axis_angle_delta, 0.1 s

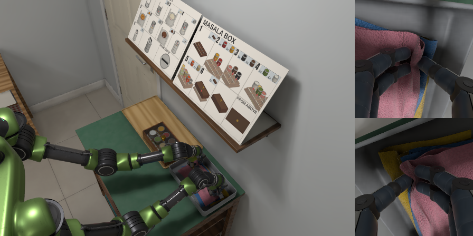R 797 -225 36, 24 0 -97, -94 23 -23, 3, tips 0 -11 145, 12 10 146, -12 9 146. L 809 -36 36, 24 0 -97, 97 0 24, 7, tips 0 13 145, 12 -13 146, -12 -9 146. Base. Camera 227 -731 1343, 37 58 -72, 84 -55 0

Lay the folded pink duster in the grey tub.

right position: 0.8 0.0 0.5; rotation: 0.05 -1.00 -0.03 0.1; gripper: 3.4; thumb: 0.0 -1.6 0.0; index: 0.0 1.6 0.0; middle: 0.0 1.6 0.1
left position: 0.3 0.0 0.5; rotation: -0.60 -0.79 0.14 0.1; gripper: 3.4; thumb: 0.0 1.3 0.1; index: 0.0 -1.3 0.1; middle: 0.0 -1.6 0.1
base: 0.0 0.0 0.0
